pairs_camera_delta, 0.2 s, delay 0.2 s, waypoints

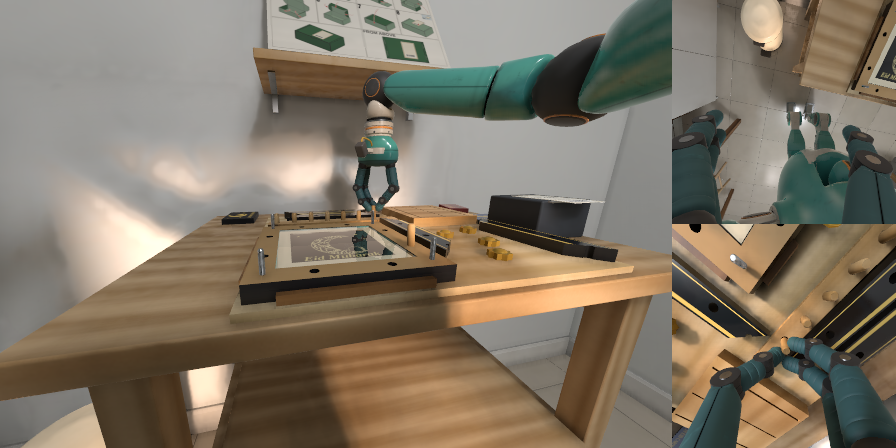R 91 -44 515, 0 97 23, -84 -12 54, 0, tips 0 -8 145, 12 12 146, -12 5 145. L -278 -160 50, 0 97 22, 93 -8 36, 126, tips 0 75 145, 12 -74 147, -12 -74 147. Base. Camera 925, 0 -97 -22

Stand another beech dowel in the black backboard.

R: position x=-6 y=-31 z=-64 grip=+1 thumb thumb_x=+0 thumb_y=+4 thumb_z=-1 index index_x=+0 index_y=-6 index_z=-2 middle middle_x=+0 middle_y=+0 middle_z=-1 | L: position x=+1 y=+0 z=+0 | base forward=-1 left=+0 turn_left=+0.0
